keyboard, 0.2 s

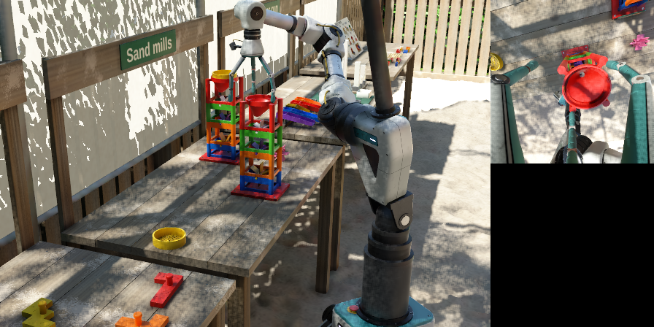R 25 536 2173, 0 100 0, 90 0 44, 154, tips 0 -83 199, 72 42 200, -72 42 200. Base. Camera 903, 0 34 94, 100 0 0

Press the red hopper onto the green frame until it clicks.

> a2 f8 q1
